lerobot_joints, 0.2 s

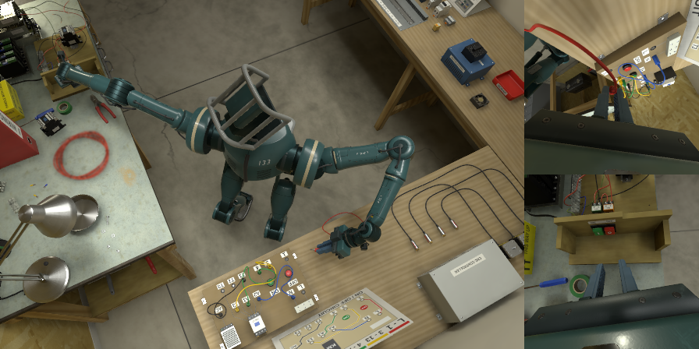R joints -13 127 -98 58 2 41 -147, -36 -872 192, -32 -46 -83, -82 57 0, 26. L joints 42 123 -55 126 -27 50 -110, 312 350 152, 35 -61 -71, 92 9 38, 11. Torso joints 319. Base. Camera 665 229 1532, -38 -12 -92, -33 94 1
{"right_j1.pos": -13.2, "right_j2.pos": 126.7, "right_j3.pos": -98.4, "right_j4.pos": 57.7, "right_j5.pos": 1.7, "right_j6.pos": 41.1, "right_j7.pos": -146.7, "right_grip.pos": 23, "left_j1.pos": 42.1, "left_j2.pos": 122.9, "left_j3.pos": -55.2, "left_j4.pos": 125.9, "left_j5.pos": -27.5, "left_j6.pos": 49.5, "left_j7.pos": -109.8, "left_grip.pos": 10, "t1.pos": 319.3, "forward.pos": 0.0, "left.pos": 0.0, "turn_left.pos": 0.0}

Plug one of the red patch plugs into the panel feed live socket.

{"right_j1.pos": -13.2, "right_j2.pos": 126.6, "right_j3.pos": -98.4, "right_j4.pos": 57.6, "right_j5.pos": 1.7, "right_j6.pos": 41.1, "right_j7.pos": -146.7, "right_grip.pos": 23, "left_j1.pos": 36.6, "left_j2.pos": 122.0, "left_j3.pos": -41.1, "left_j4.pos": 125.4, "left_j5.pos": -36.3, "left_j6.pos": 51.0, "left_j7.pos": -107.2, "left_grip.pos": 0, "t1.pos": 319.1, "forward.pos": 0.1, "left.pos": 0.1, "turn_left.pos": 0.0}
